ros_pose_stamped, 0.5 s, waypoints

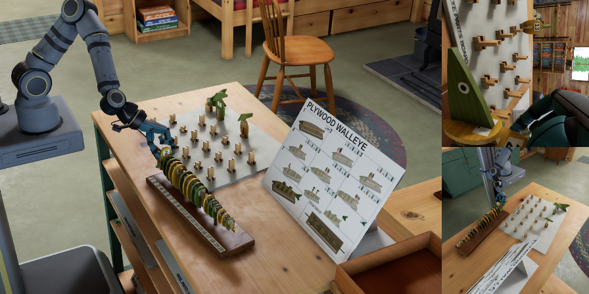R 365 -351 111, 8 -65 -75, 99 14 -1, 23, tips 14 14 104, 13 62 105, 6 38 52. Base. Camera -120 -1746 1059, 36 76 -53, 90 -43 0
pose: {position: {x: 0.3649, y: -0.3513, z: 0.1111}, orientation: {x: 0.614, y: 0.708, z: -0.234, w: 0.260}}
gripper: {position: 0.0235}
thumb: {thumb_x: 0.0135, thumb_y: 0.0141, thumb_z: 0.1043}
index: {index_x: 0.0132, index_y: 0.0623, index_z: 0.1052}
middle: {middle_x: 0.0056, middle_y: 0.0382, middle_z: 0.0524}
base: {forward: 0.0000, left: 0.0000, turn_left: 0.000}

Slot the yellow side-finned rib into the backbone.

pose: {position: {x: 0.3643, y: -0.3509, z: 0.0973}, orientation: {x: 0.614, y: 0.708, z: -0.234, w: 0.260}}
gripper: {position: 0.0084}
thumb: {thumb_x: 0.0141, thumb_y: 0.0323, thumb_z: 0.1004}
index: {index_x: 0.0150, index_y: 0.0433, index_z: 0.1001}
middle: {middle_x: 0.0057, middle_y: 0.0382, middle_z: 0.0523}
base: {forward: 0.0000, left: 0.0001, turn_left: 0.000}
